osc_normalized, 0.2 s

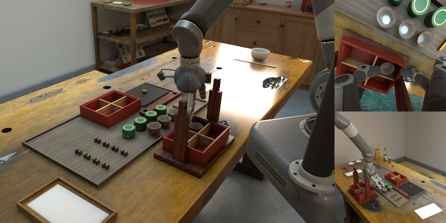R 413 217 91, 0 -7 -100, 88 -48 3, 44, tips 0 -35 158, 30 117 163, 0 33 161, -30 125 157. Base. Camera -400 562 567, 84 -27 -47, -29 -96 4

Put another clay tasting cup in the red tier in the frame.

[0.119, 0.091, -0.007, 0.021, -0.018, -0.372, 0.41, 0.000, 0.000, 0.000, 0.000, 0.000, 0.000, 0.000, 0.000, 0.000, 0.000, 0.000, 0.000, 0.000, 0.000, 0.000]
